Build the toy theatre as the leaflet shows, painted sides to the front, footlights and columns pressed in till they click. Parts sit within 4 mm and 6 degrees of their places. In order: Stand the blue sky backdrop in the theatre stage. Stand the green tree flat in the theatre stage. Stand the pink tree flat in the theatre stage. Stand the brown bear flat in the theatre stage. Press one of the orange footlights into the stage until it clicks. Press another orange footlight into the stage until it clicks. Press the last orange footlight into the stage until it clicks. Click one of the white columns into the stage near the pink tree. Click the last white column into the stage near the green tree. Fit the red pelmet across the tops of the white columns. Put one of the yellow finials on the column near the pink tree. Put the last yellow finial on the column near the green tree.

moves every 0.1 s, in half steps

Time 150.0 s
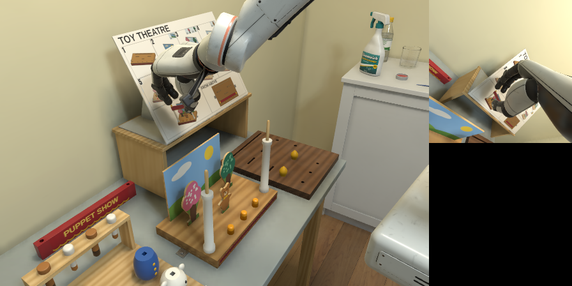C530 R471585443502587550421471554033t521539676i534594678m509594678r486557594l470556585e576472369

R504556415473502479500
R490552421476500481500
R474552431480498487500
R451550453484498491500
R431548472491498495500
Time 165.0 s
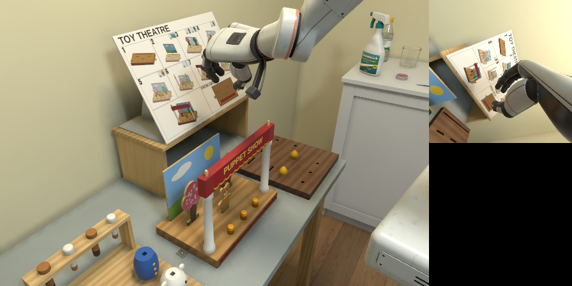C530 R500574463503573568417464542036t521538677i534595678m509595678r486557594l470555584e594467367

R485494570520478507500
R487506559516474506500
R490518547510470504500
R495530536504468501500
R504542525499468499500
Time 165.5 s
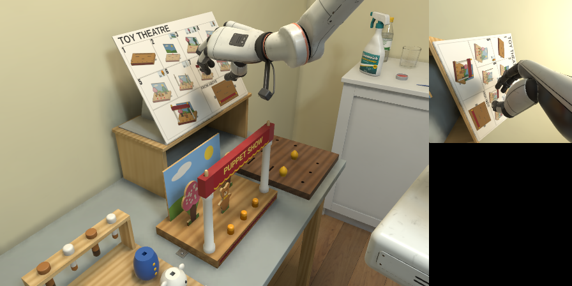C530 R496576478483565574411458517036t521538677i534595678m509595678r486557594l470555584e588470378

R515558513493468493500
R524568503488468492500
R535576494482468490500
R547582486478470488500
R558584480475474486500
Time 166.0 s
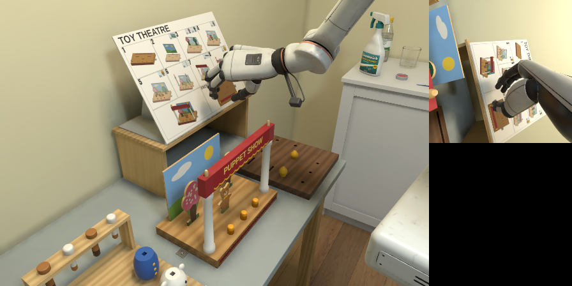C530 R502595478470574560406467494036t521538677i534595678m509595678r486557594l470555584e587475391

R564582474475478483500
R569578471475480480500
R573574469475482480500
R576568469475484480500
R579564469475488480500
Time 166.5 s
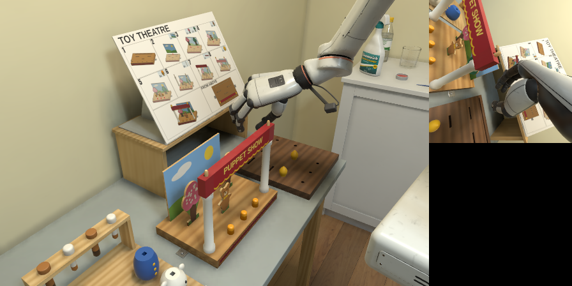C530 R521616470474589537404479482036t521538677i534595678m509595678r486557594l470555584e591479402

R580560468476490479500
R580558468476490479500
R572558471481492480500
R562562476484494482500
R544564481489496488500
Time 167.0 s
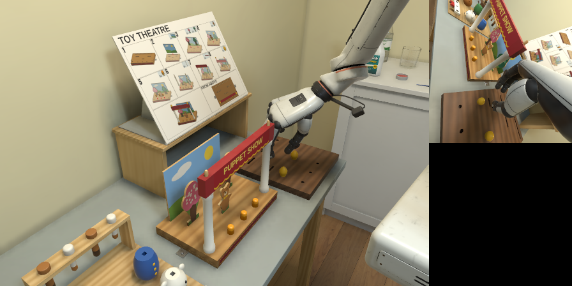C530 R541633462487597518403491476036t521538677i534595678m509595678r486557594l470555584e594484410

R525562487494498492500
R512550492
R504536496
R501518496499500499500
hold
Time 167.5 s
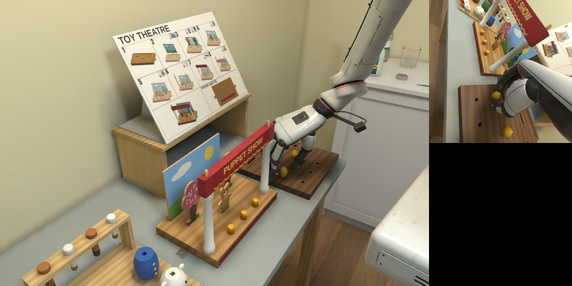C530 R545645460490598515403494475036t521538677i534595678m509595678r486557594l470555584e593491418

R501498499
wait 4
R500500497
hold
hold
hold
R500502500
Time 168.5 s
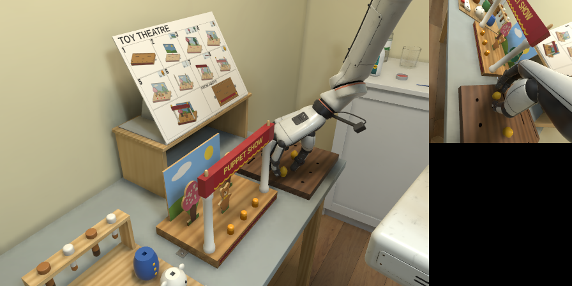C530 R545645460490598515403494475036t521538677i534595678m509595678r486557594l470555584e593491418

R500504500
hold
hold
hold
R501500499t500501500
R501502499t500504499i500498499m500498499r500501499l500500499
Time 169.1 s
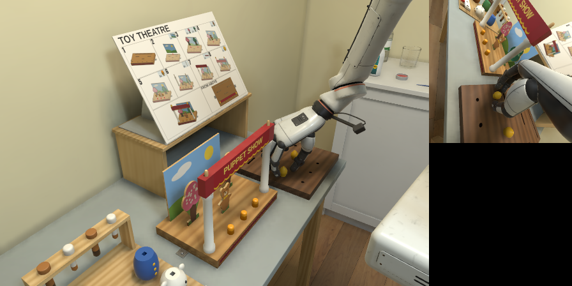C530 R545646460490598515403494475035t521538677i534595678m509595678r486557594l470555584e593491419

R501502499t500502500i500498500m500498500r500501500l501500500
Ri500499500m500499500
R500500497t500504499i500499500m500498499r500500498l500501498
Rt500503500i500497500m500496500r500500501l500500501
Rt500503500i500496500l500500501
Rt500502501m500497501
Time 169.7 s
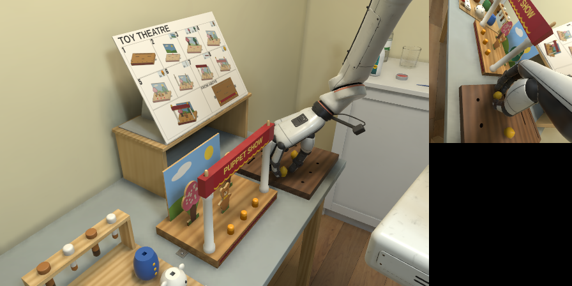C530 R544646460490598515403494475026t522543676i534591678m509590678r486557594l470555585e593492419

Rt500503500i500496500m500496500
Rt500503500i500496500m500495500
Rt500504500i500496500m500495500
Ri500496500m500495500
Rt500499500i500496500m500499500
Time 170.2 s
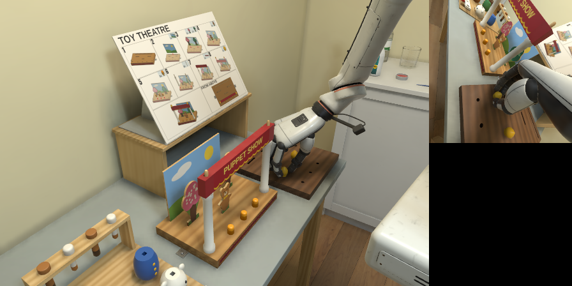C530 R544646460490598515403494475017t522546677i534585678m509585678r486557594l470555585e593492419

Ri500495500
Rt500505499i499499500m500498499r500500499l500500499
Rt501511497i499499499m500495498r500500496l500500496
R501498499t501510498i499500499m500496499l501500496
R501492499i500498499m500496498r500500496l501501496
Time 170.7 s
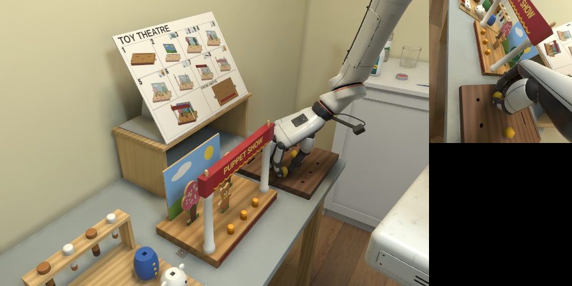C530 R544646460490598515403494475015t522547676i533584678m509584678r486557592l470555582e593492419

R501482499t500508498i500496499m500495498r500500496l501501496
R503462494501498501500r500500496
R504442490r499500496l501501497
R505422483500498500500t500509498r499501496l500501497
R506406476499496499500m500494498r500501496l500501497
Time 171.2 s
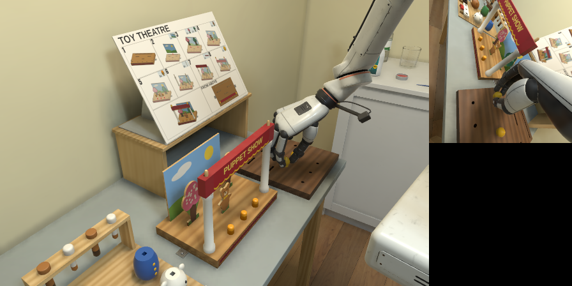C530 R545634458489598516404494474015t522548676i534584678m509584678r486557585l470557577e595484410

R507398471499496499500t500511497i499496498r500501496l500501497
R507396468500496500500i499495498m500493497r500501497l500501497
R508396467500496500500r499501497
R508398467497496500500t500511497r499502498l500501499
R508400470496496499500
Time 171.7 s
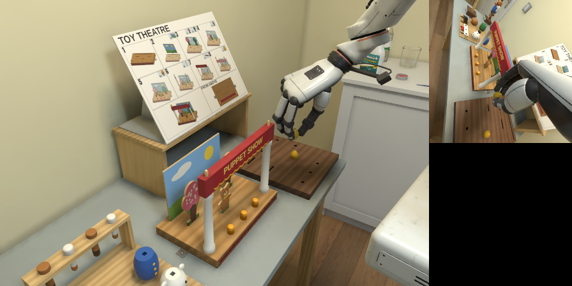C530 R547606450489598516405494471014t522548676i534584677m509584678r486559580l469559573e601470385

R507400468497496500500
R498412460499496499500
R488430451497496497500
R469452439496496499500
R453474430497496500500
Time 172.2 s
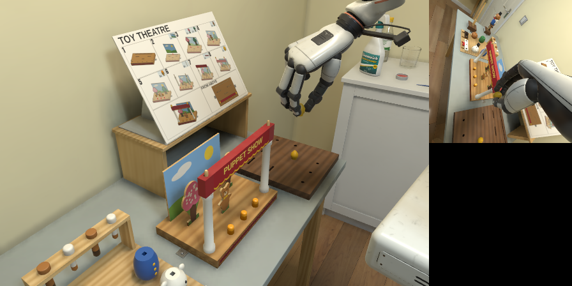C530 R544585438489598515405494468014t522548677i534584677m509583678r485560580l469559573e606466362

R442490421499494501500
R436496418499494501500
R432498417499496501500
R431500419499496501500
R428500424497496503500
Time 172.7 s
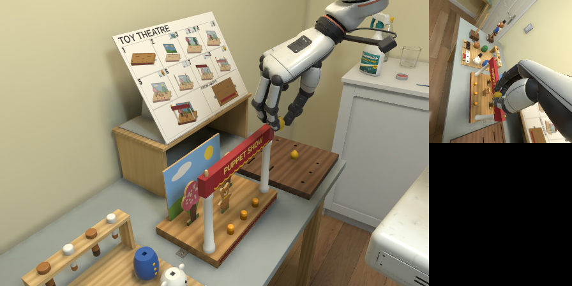C530 R529584419490598515407496465014t522548677i534584677m509583678r485560580l469559573e612466352

R423498430499494504500
R419498435
R412498436499496504500
R410498438497496503500
R413500441497494503500
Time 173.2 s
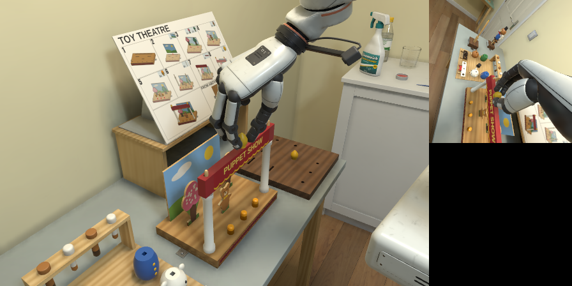C530 R506584401490598515408497461014t522548677i534584677m509583678r485560580l469559573e610466356

R424504447497496506500
R435508452497496506500
R457512467
R475514480
R490512491
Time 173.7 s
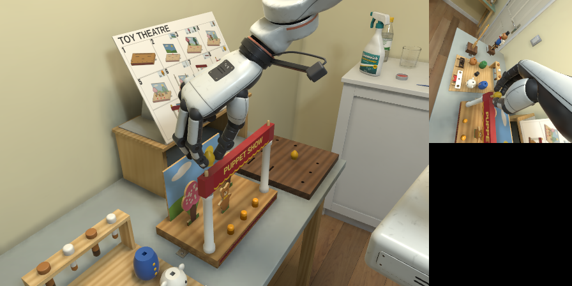C530 R489587388489598514409496459014t522548677i534584677m509583678r485560580l469559573e601466361

R499506499
R501502501
hold
hold
hold
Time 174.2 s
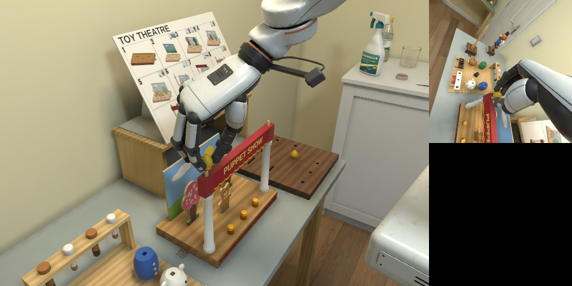C530 R488588388488598513409494459014t522548677i534584677m509583678r485560580l469559573e600466361

hold
hold
R503500503
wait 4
R501500501
R501506501
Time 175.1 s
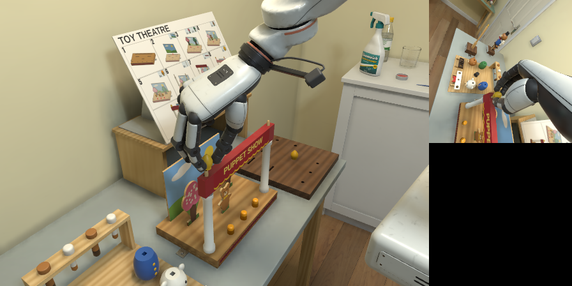C530 R488588388488598513409494459014t522548677i534584677m509583678r485560580l469559573e600466362

R501510501
R501514501
R501514501
R503512500
R503510500t500509497i499497499m499495498r500501499
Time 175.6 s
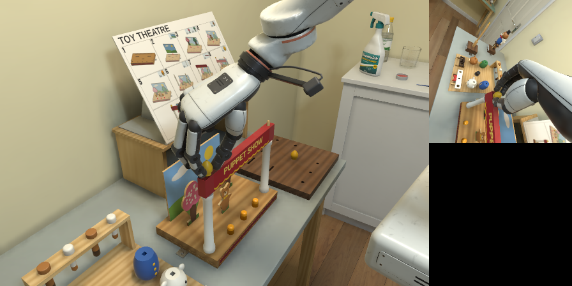C530 R488592388488598513409494459014t522548677i534584677m509584678r485560580l469559573e598466363

Rt500503499i500499500m500498499
Rt500499500i500501500m500501500r500499500
Rt500498500i500501500r500499500
Rt500498500i500502500m500502500
Rt500498500i500502500m500502500
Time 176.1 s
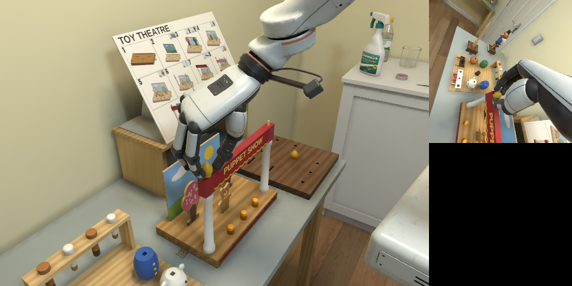C530 R488593388488598513409494459019t522546676i534586678m509586678r486559580l469559573e597467363

Rt500495500i500506500m500507500r500500502l500499502
Rt500495500i500507500m500508500r500497504l500500504
Rt499496500i500505500m500506500r500498508l500499505
Rm500502500r500499506l502496505
Rr500500504l502497505
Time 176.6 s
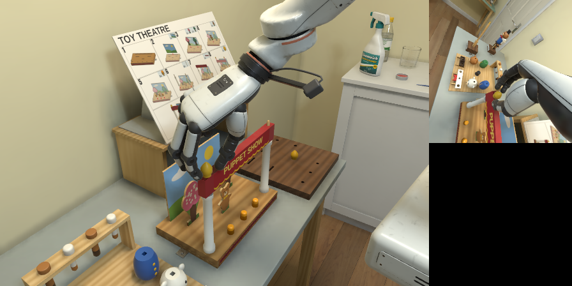C530 R488593388488598513409494459031t521540676i534593678m509594678r486557588l469556579e597467363

R501490501i499500500r500500503l500500504
R502482504r500500503l500501504
R504470514r500500503l500500503
R506462529500502500500t500498500i500502500m500502500r500500503
R511458553500504500500r500500503l501499501
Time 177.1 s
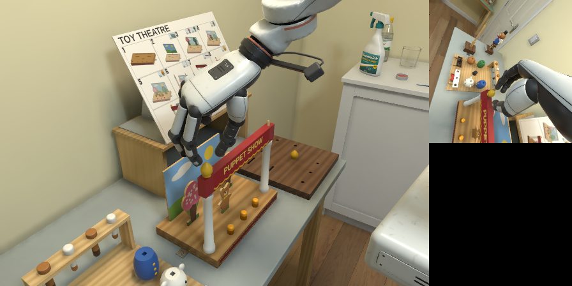C530 R489586393488598513409494459033t521539677i533594678m509594678r486557592l469556584e600466362

R518464573500506500500t500498500
R530476586500508500500
R541486591501508499500
R554492589501508499500
R561496588501508499500
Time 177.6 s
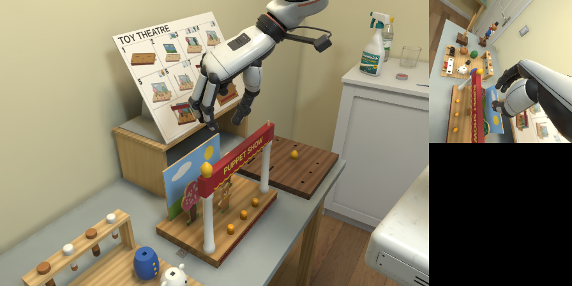C530 R498581414488598514407493465035t521538677i534595678m509595678r486557594l470555584e602466363

R562500586501508499500
R562502586500506497500
R564502585501506496500
R562504583503508497500
R560516576501508499500
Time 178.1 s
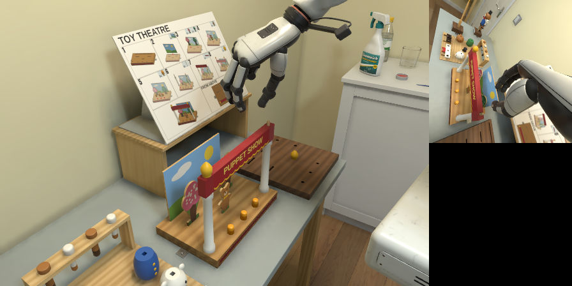C530 R516581439488598514404493472036t521538677i534595678m509595678r486557594l470555584e601467368

R559532572501508499500
R556550567503508497500
R554562557501508496500
R554572554501508499500
R551574551501508499500
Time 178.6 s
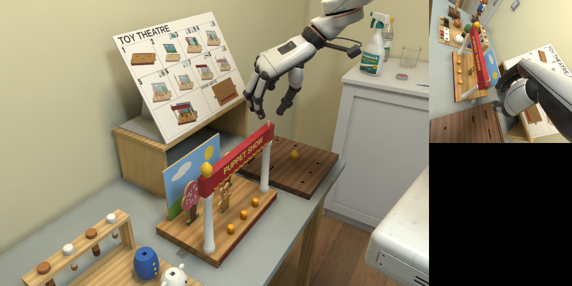C530 R531597456490598515403493479036t521538677i534595678m509595678r486557594l470555584e598470382

R554578551503508497500
R552578553503508497500
R551576551503508500500
R551574551503508500500
R551574551501508499500
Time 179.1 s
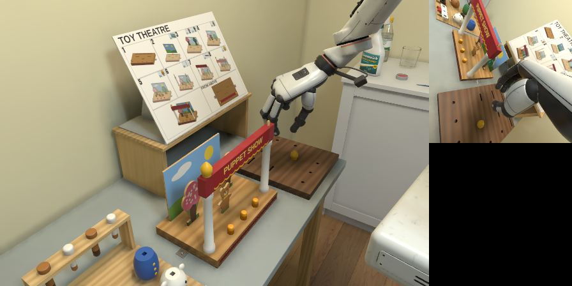C530 R545618471491598516401493486036t521538677i534595678m509595678r486557594l470555584e597478402

R552576550501508499500
R549574547503508500500
R545572543503506500500
R533568532501506499500
R524560521
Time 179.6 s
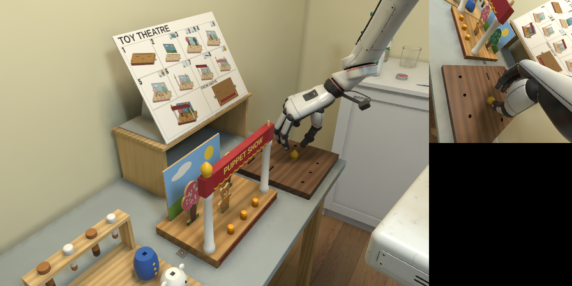C530 R557638482492598515401493491036t521538677i534595678m509595678r486557594l470555584e601491420

R513548509
R504534501
R500518497
R500506497
hold
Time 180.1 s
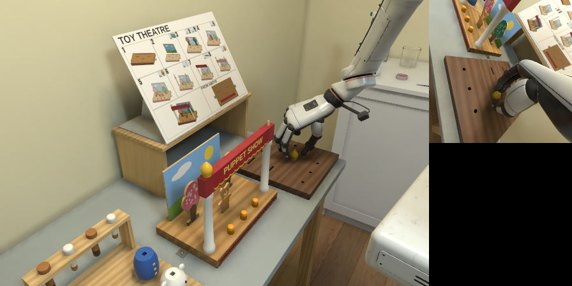C530 R558645483492598516401494492036t521538677i534595678m509595678r486557594l470555584e601497425

R500500497
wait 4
R500496497
hold
R500498497
hold
hold
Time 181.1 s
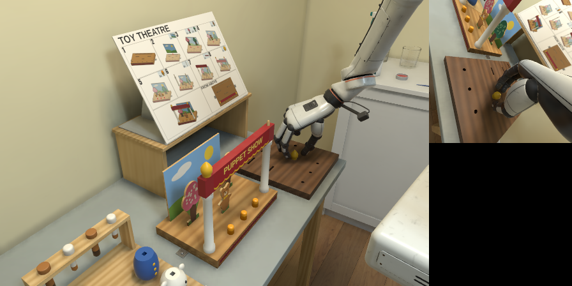C530 R558645483493598516401494492036t521538677i534595678m509595678r486557594l470555584e601496425

hold
R500500497t500504500i500496500m500496500
R501502496501502499500t500504499i500499500m500498499r500500499
Rt500502500m500498500r499500500
R501500496t500501500i500500501m500499500r500501500
Rt500505499i500497499m500496499r500501498l500500498
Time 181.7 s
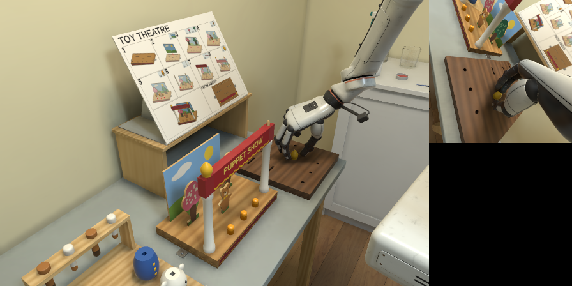C530 R558646483493598517400495492031t521541676i534593678m509593678r486557593l470555584e601496425

R501500499t500499500i500499500m500499500r500500501l500500501
Rt500504499i500498499m500497499r500500499l500500499
Rt500499501i500500501m500499501r500500501l500500501
Rt500502501i500496501m500496501
Rt500502501m500496501
Rt500504500i500494500m500495500
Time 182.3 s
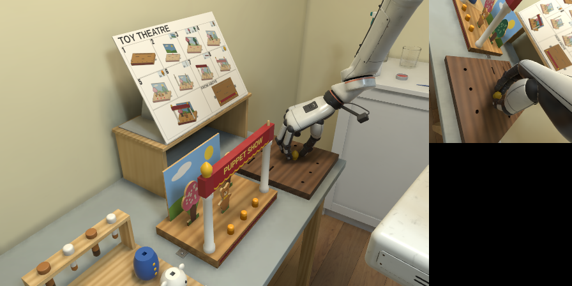C530 R558646483493598517400495492021t521545677i534588679m509586678r486557593l469555584e601496425

Rt500505500i500493500m500494500
Rt500505500i500493500m500494500
Rt500501499i500498499m500499499
Rt500506498i499498498m500498498r500500499l501500499
Rt501512496i499496498m499496497r500500496l501501496
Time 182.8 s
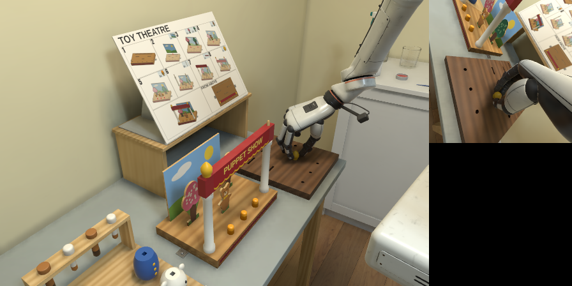C530 R558646483493598517400495492016t521546677i534584678m509584678r486557593l470555584e601496425

Rt501514496i499494498m499495497
R501494499r500500496l501501496
R500490497i499493498m500495498r500500496l501501497
R497476494r500500496l501501497
R492460488r500501496l500501497
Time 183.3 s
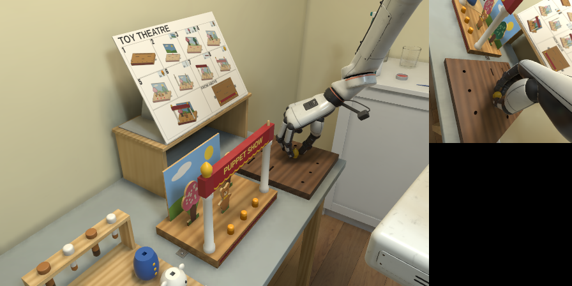C530 R557644482493598517400495492014t521548676i534584678m509583677r486557587l470557578e601495423

R485442478r500501496l500501497
R476428464
R468420458r499501496l500501497
R465420452
R465420449
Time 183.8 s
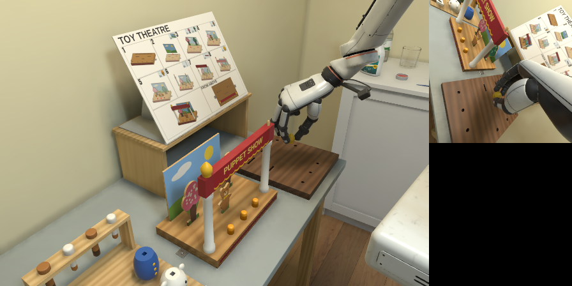C530 R550625473494598518400495493014t521548676i534584678m509583677r486559581l469559574e599481407

R465420449r500502498l500501499
R463420448
R462420447
R460422445
R462426447
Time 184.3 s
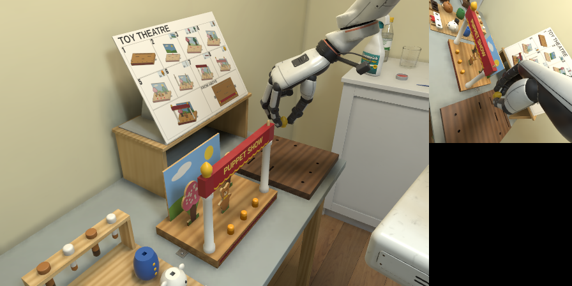C530 R539601458494598518400495493014t521548676i534584678m509583677r486560580l469560573e600470384

R459426444
R460430443
R462440444
R465460449
R474482463
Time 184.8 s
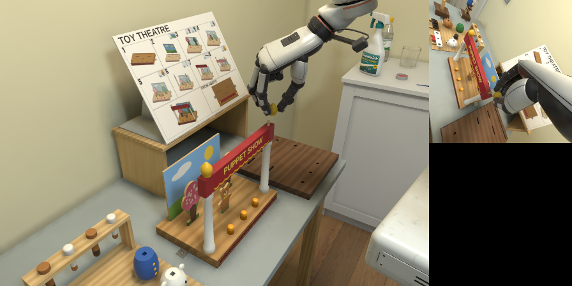C530 R529587444494598518400495493014t521548676i534584678m509583677r486560580l469560573e604466364

R483500477
R492508488
R498508496
R501504499
hold
